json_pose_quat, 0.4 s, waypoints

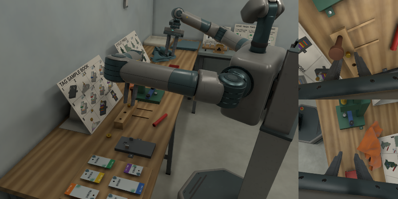R 651 -281 229, -1 26 -97, 100 3 0, 40. L 610 188 72, -2 26 -97, -99 -10 0, 40. Base. Camera -134 1020 751, 51 -70 -51, -80 -60 3
{"right": {"position": [0.651, -0.281, 0.229], "rotation": [0.093, -0.690, -0.712, -0.092], "gripper": 0.040}, "left": {"position": [0.610, 0.188, 0.072], "rotation": [0.089, -0.735, 0.665, 0.097], "gripper": 0.040}, "base": [0.000, 0.000, 0.000]}

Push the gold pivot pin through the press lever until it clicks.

{"left": {"position": [0.610, 0.190, 0.061], "rotation": [0.084, -0.735, 0.666, 0.096], "gripper": 0.000}}
